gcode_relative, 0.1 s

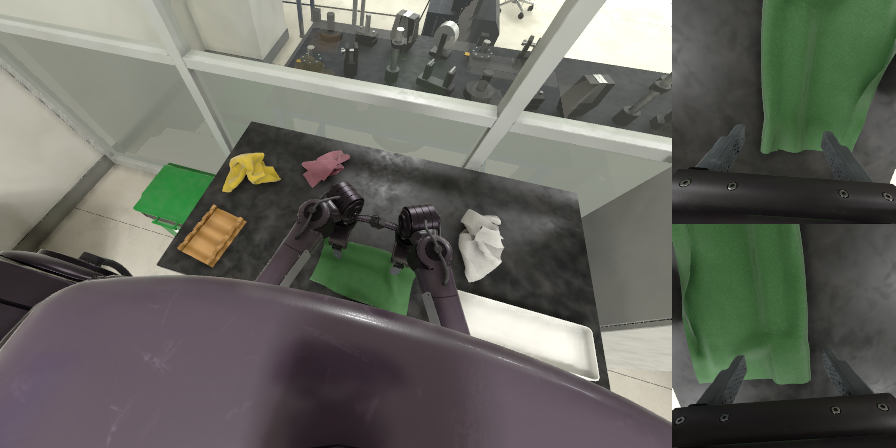R 407 -85 883, 0 0 -100, 100 -5 0, 85. L 414 76 883, 0 0 -100, -100 5 0, 85. Base. Head 15 62. Camera 116 16 1558, 45 12 -88, 26 -97 0

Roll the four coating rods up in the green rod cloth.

T1 G91 G1 X0.0 Y-0.2 Z-8.2
T2 G91 G1 X-0.1 Y-0.2 Z-7.5
